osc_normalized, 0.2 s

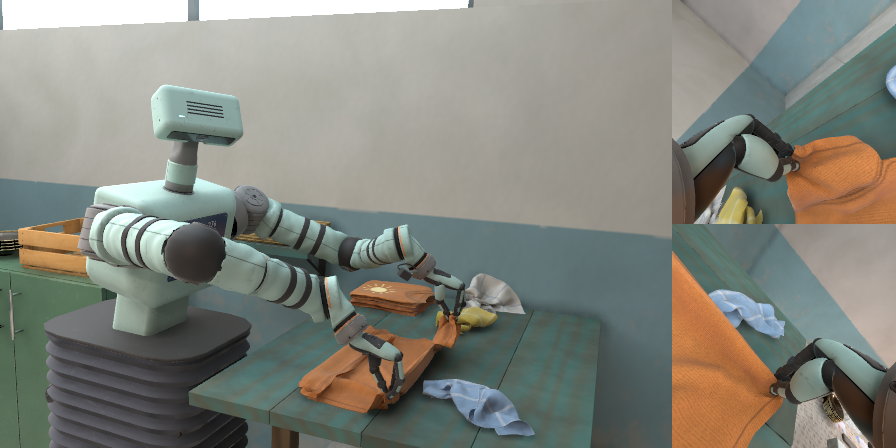R 609 -98 847, 17 0 -99, 99 0 17, 0, tips 12 32 104, 18 42 105, 4 41 105. L 645 226 902, 16 5 -99, -93 -34 -17, 0, tips 14 -31 104, 19 -42 105, 4 -37 103. Base. Camera 944 -1110 1324, -40 90 -16, 91 41 3

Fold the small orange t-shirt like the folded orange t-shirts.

[-0.035, -0.004, 0.012, -0.010, -0.045, 0.000, 1.00, 0.000, 0.000, 0.000, 0.000, 0.000, 0.000, 0.000, 0.000, 0.000, -0.116, -0.001, 0.043, 0.021, -0.042, -0.099, 1.00, 0.000, 0.000, 0.000, 0.000, 0.000, 0.000, 0.000, 0.000, 0.000, 0.000, 0.000, 0.000]
